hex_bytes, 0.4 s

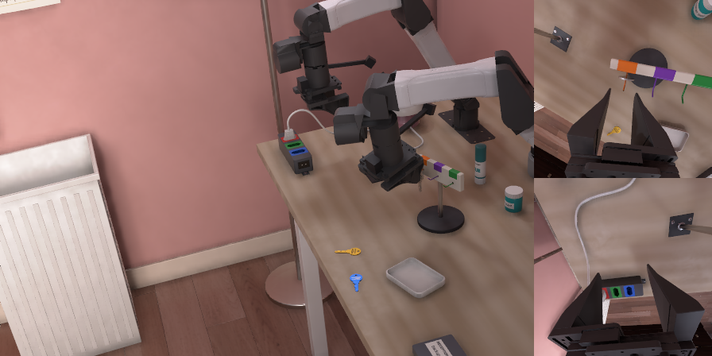R 74 837 1748, 4 100 4, 29 3 -96, 75. L 195 842 1417, 12 95 28, 56 17 -81, 39. Camera 964, -6 50 87, 99 13 0

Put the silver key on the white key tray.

8008008008008008000008E57F18BF70F83D7937C1
